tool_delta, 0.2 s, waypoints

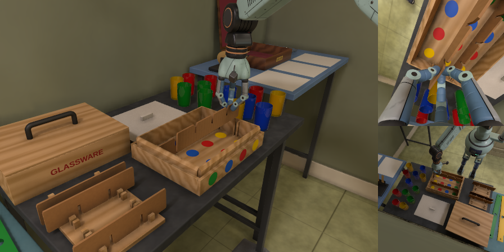R 134 346 805, -2 100 -2, -76 0 65, 0, tips 0 -10 146, 5 4 146, -6 4 146. Base. Camera 482, 1 46 89, 100 -3 0

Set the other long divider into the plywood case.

R500500502501501500522t500522486i475484479m525484479
